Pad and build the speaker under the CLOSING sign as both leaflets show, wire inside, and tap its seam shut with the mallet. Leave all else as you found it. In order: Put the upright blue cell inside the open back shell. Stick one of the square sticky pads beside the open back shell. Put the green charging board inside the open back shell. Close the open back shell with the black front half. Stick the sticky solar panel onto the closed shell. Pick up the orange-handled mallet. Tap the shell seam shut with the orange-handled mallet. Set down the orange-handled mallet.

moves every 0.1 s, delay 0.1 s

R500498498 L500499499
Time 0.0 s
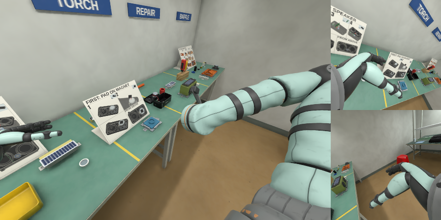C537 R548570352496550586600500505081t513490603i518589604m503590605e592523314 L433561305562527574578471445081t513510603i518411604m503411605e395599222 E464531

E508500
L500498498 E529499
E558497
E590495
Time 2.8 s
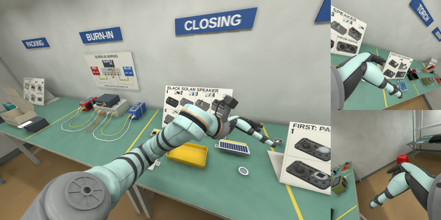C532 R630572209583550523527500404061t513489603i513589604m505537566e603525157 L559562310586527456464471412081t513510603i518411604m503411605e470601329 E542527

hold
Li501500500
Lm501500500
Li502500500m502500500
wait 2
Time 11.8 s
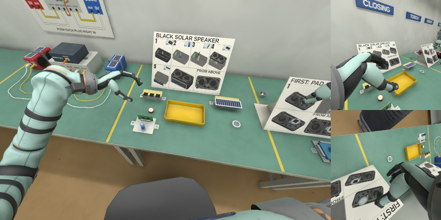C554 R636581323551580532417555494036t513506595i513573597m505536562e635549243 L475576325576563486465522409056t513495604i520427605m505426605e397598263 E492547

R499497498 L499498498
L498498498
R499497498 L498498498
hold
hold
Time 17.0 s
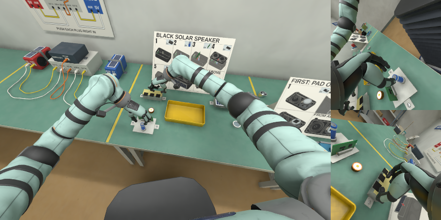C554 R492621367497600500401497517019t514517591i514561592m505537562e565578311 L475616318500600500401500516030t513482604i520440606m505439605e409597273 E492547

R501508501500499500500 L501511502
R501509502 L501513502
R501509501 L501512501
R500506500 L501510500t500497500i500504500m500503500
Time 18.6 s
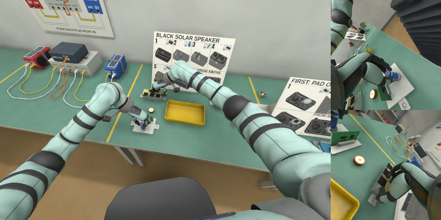C554 R492629368497600500401497516019t514517591i514561591m505537562e562581310 L476626319500600500401500516013t512476604i520451606m505451605e412601270 E492547

hold
hold
Li499505498
R500499498
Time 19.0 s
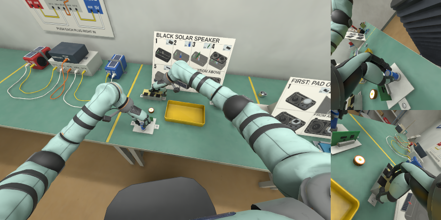C554 R492629368497600500401497516019t514517591i514561591m505537562e562581310 L476625319500600500401500516012t513476605i520451606m505451605e412601270 E492547

hold
R500500499
Ri500500501
hold
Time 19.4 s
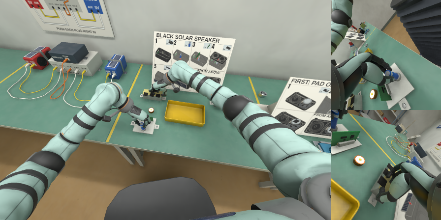C554 R492629368497600500401497516019t514517590i514561591m505537562e562581310 L476625320500600500401500516012t512476605i520452605m505451605e411601270 E492547

hold
Rt500502500i500499501
Rt501505500i501495500
hold
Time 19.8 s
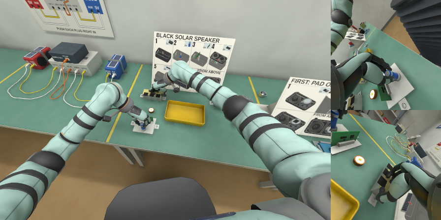C554 R492629368497600500401497516018t514518590i514561591m505537562e562581310 L476626320500600500401500516012t512476605i520452605m505451605e412601270 E492547

Ri500495500
Rt500502500i500495500
Ri500495500
R500499498t500502500i500495500
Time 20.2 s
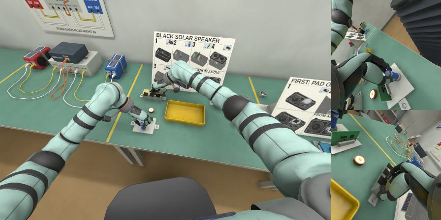C554 R492629368497600500401497516011t514522590i515555591m505537562e562581310 L476626320500600500401500516012t512476605i520452605m505451605e411601270 E492547

Rt500499500i500499500
Rt500502499i500497498m500500498
Rm500500497
Rt501504499i501495499
Rm500500497
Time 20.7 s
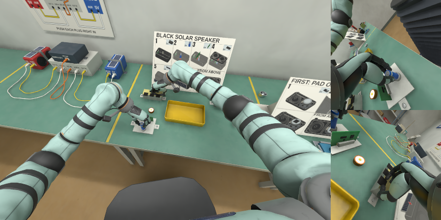C554 R492629368497600500401497516011t514522590i515554592m505537561e562581310 L476625319500600500401500516012t512476605i520452605m505451605e412601270 E492547

Rt500503499i501495498
Rm500500497
hold
hold
R501496498m500500498 L500495499t501493498i499504499m500502500
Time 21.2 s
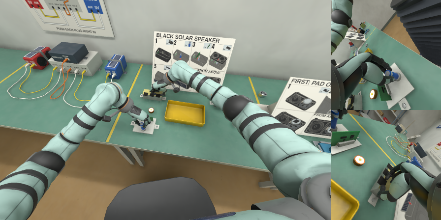C554 R492629368497600500401497516011t514523591i515554592m505537557e562581310 L476625319500600500401500516012t512476605i520452605m505451605e412601270 E492547

R501492498 L500490499e502498503
R500482499 L500482499
R500473499 L501475499
R502467500500502500500 L500469499500499500500
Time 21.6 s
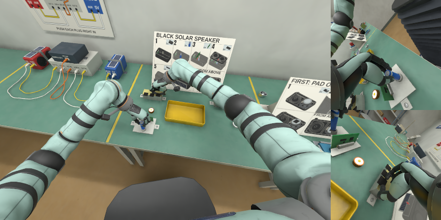C554 R492625368497600500401497516011t514523591i515554592m505537555e563580310 L476621319500600500401500516012t513475605i520451606m505451606e411600271 E492547

R504464503500506500500 L500465500500498500500
R506464506500511500500 L501473503500495500500
R510466509500515500500 L501485506499491500500
R511467511500517500500 L501490507499489500500
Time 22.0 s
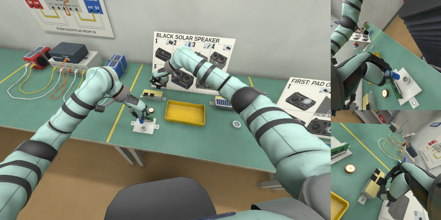C554 R494611370497600501403497525011t514523591i515554592m505537555e568573313 L476609320500600501401500512012t513475605i520451606m505451606e408592276 E492547

R511468511500518500500 L500492507500489500500e503501501
R510467510500518500500 L500492507501489499500
R510468510500517500500 L501491506501490499500
R511468510500517500500 L501491506500490500500
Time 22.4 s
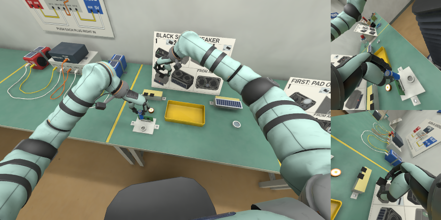C554 R498597375498600501414497550011t514523591i515554592m505537555e572565314 L476605324500600500400500495012t513475605i520451606m505451606e408592277 E492547

R511468510501517500500 L500492507500489500500
R510468510501517500500 L501492507501489500500
R510467511500518500500 L501491507501489500500
R511468510500517500500 L500491507500489500500
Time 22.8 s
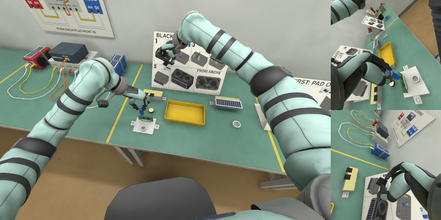C554 R503583380498600502430497571011t514523591i515554592m505537555e574556315 L476602327500600500402500479012t513475605i520451606m505451606e408590278 E492547

R511469510500517500500 L500491507500490500500
R509471509500516500500 L501492506500491500500
R508475507501513500500 L501493505501492500500
R506482505501509500500 L500495503501494500500
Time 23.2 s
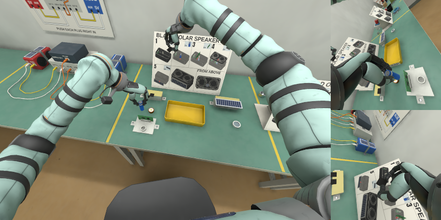C554 R508570386498600502451497587011t514523591i515554592m505537555e573547316 L477599331500600500407500464012t513475605i520451606m505451606e408588279 E492547

R503489502500505500500 L500496501500497500500
R501494500500503499500 L501497500500498500500
hold
L500499498
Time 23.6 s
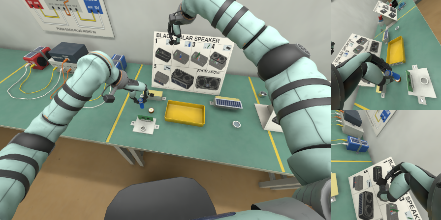C554 R509565388499600503460497591011t514523591i515554592m505537555e572543317 L477598332500600500409500458012t513475605i520451606m505451606e408587280 E492547

hold
hold
hold
B500498499
